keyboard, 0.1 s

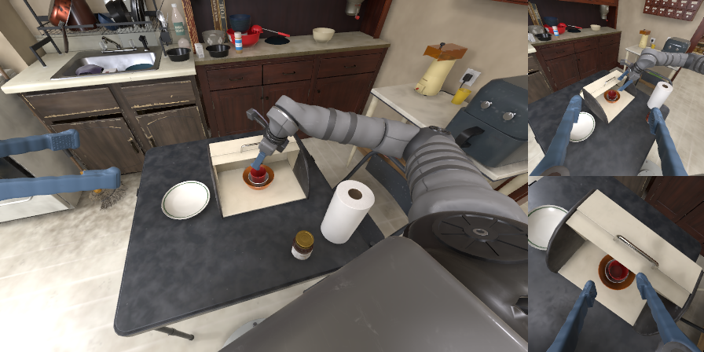R -6 485 539, -25 88 40, 50 -24 83, 76. L -278 216 237, 53 45 72, 79 5 -61, 124. Camera 1426, 0 74 67, 100 0 0

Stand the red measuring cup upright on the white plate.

R> f6 s2 k1 e3 j1 z4
